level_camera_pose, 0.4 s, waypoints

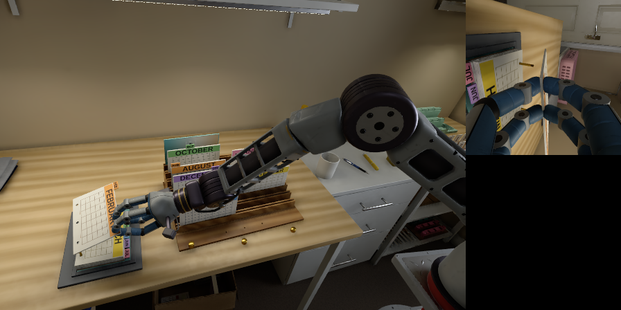R -225 536 421, -91 34 -22, -30 -94 -18, 0, tips 19 -7 145, 18 5 145, -18 6 146, -18 -6 146. Base. Camera 1458, 6 58 81, 100 -10 0
R444634355409534478470406482000t500500500i500500500m500500500r500500500 B500500500

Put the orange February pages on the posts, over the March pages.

R443639355406528481473404492000t500529480i500463472m500460470r500541467
